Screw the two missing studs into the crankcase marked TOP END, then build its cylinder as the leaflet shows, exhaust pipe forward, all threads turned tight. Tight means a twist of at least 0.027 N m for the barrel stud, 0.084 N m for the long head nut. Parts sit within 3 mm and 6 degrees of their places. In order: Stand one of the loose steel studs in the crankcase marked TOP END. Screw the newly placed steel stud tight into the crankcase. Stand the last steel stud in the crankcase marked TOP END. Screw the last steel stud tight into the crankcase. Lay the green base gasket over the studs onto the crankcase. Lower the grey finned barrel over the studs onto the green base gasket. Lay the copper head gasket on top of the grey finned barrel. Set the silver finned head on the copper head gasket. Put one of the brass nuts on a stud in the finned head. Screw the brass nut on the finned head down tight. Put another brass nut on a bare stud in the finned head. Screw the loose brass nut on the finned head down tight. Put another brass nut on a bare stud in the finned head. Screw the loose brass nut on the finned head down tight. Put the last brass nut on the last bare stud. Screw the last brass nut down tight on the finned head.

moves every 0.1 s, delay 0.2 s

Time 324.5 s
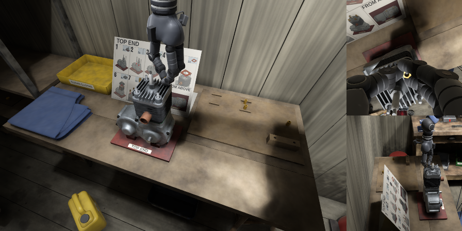C548 R494575360500600500564500423000t500489676i515498673m485511677e584443307

R505499496499523499500t500524487i500492496m500494497
R503499495500511499500t500512494i500501500m500507503
R501500494t500496500i500513504m500519508
Rt500488502i500519505m500523508
Rt500487501m500527509
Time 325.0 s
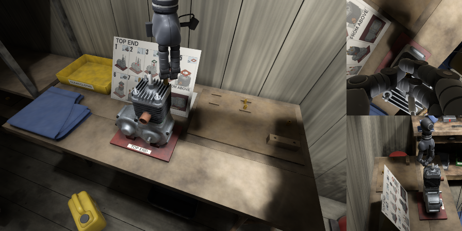C548 R495575360500600500523500403000t500491675i515501673m485494669e587447309

Rt500491501i500511502m500532510
Rt500496501m500538512
Rm500542512
Rm500545512
Rm500548512
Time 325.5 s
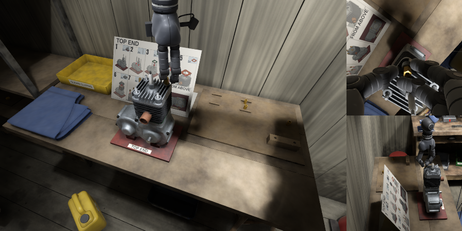C548 R494574360500600500523500403007t500479676i515519678m485499669e588447309

Rm500551512
Rm500539508
Rm500490499
Rm500474497
Rm500473496
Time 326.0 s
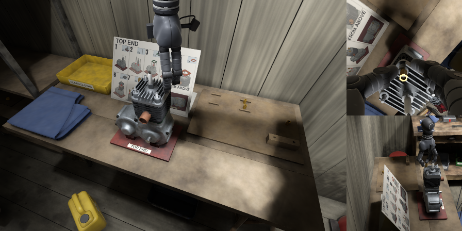C548 R495575359501600500523500403033t500479677i515520678m485549682e587447310

Rm500485497
R499497499
R499496499
R499495499
R499496500m500499500
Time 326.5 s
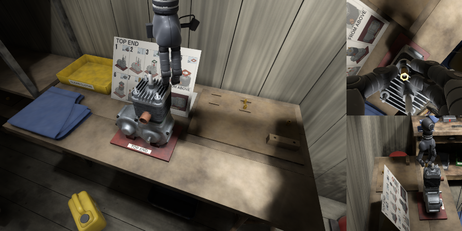C548 R495575359501600500523500403019t500479677i515520678m485521678e587447309

R498496500
hold
hold
R499499499
hold
hold
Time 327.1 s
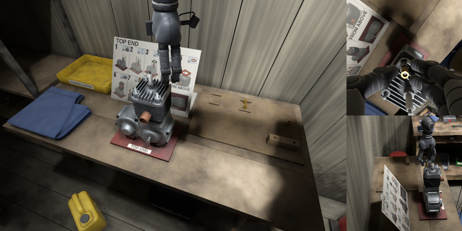C548 R495573360501600500523500403018t500479677i515520678m485520678e587446309

R498499499500489500500
R498499500500477500500
R497500501500467500500e493493494
R497500501500462500500
R497500501500459500500
R497500500501458500500t500505500i500496500m500496500e490491492
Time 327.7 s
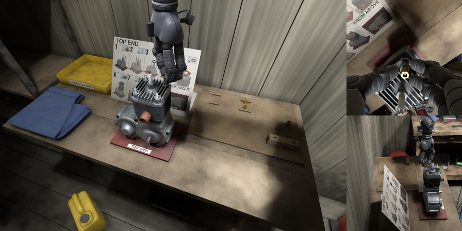C548 R495574360501600500555499416018t500479677i515520678m485520678e585444307

R496501500501458500500t500506500i500495500m500495500
R496500500500459500500t500506500m500495500
R496500500500460500500t500506500i500495500m500495500e489492493
R496500500500464501500t500506500i500495500m500500499e489492492
R497500499500473500500t500506499i500495500m500500499e492494494
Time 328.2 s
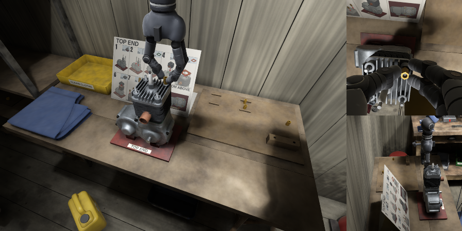C548 R493574361501600500597499476009t500484677i515515678m485516679e579440303

R498499499500484500500t500500499i500495500
R500499499500504500500i500495500
R501499499500523500500t500511495i500494497m500492497
R501499499500536500500t500522490i500487493m500484494
R501499499500539500500t500530484i500482489m500478490e511510510
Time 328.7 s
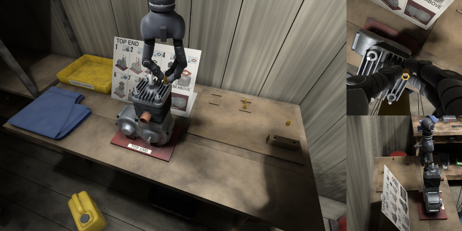C548 R493574361501600500600499500003t500486677i515508678m485517678e577437300

R502499499500533500500i500486492
R502499498500522499500t500527485i500490495m500477490
R502499498500511499500
R502499499m500479491
hold
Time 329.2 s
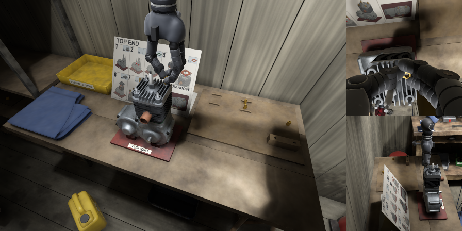C548 R494574360500600500587499450000t500490676i515500673m485515677e582441304

hold
R502499499500512500500
R503499498500524500500
R504499498500533500500e509508507
R504499497500539499500e509508507
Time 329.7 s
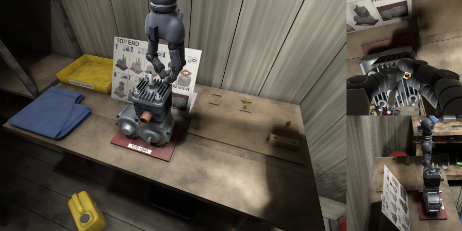C548 R494574361500600500580500440000t500490676i515500673m485515677e583442305

R503499496500542499500e509510509
R502500495500542499500e510511510
R501500495500542500500m500478490e509511510
R501500494499542500500e509511510
R501500494499540499500
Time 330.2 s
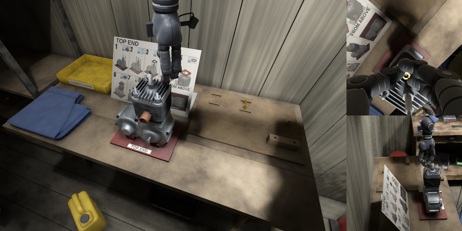C548 R495574360500600500522500403000t500490676i515499673m485516678e587446309

R501500493499536499500t500527485m500481492
R501500493500528499500
R501500493500518500500t500521489i500493496m500486494
R500500494499509500500t500507497i500498499m500494498
R499500495t500499500i500501500m500500499
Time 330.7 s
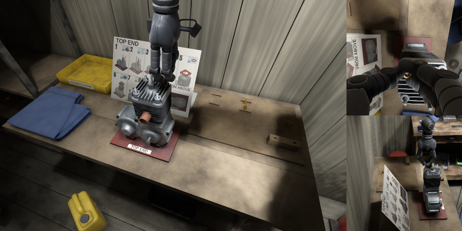C548 R495574359500600501462501407000t500490676i515499673m485514677e591451312

Rt500498500i500502500m500501500
Rt500498499i500504500m500503499
Rt500497499i500505500m500504500
Rt500493499i500513503m500507500
R498499500t500493500i500514504m500505501
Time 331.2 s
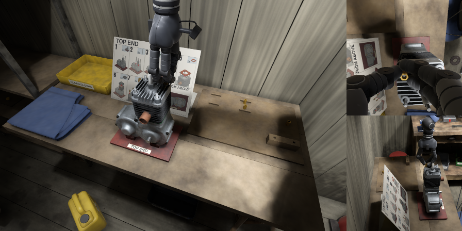C548 R495575358500600500458500409001t500485676i515502673m485516677e592452314

Ri500513504m500501501
Rt500498501
Ri500505501
Rt500501500i500503501
Rt500501500
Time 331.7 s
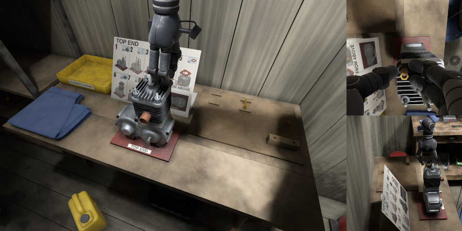C548 R495575358500600499458500409018t500478676i515517677m485520678e592452314

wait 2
R499499500501484500500e495495495
R499499501501467500500
R498498501500456500500
R498499502500451500500e490489492
R498499503501449500500
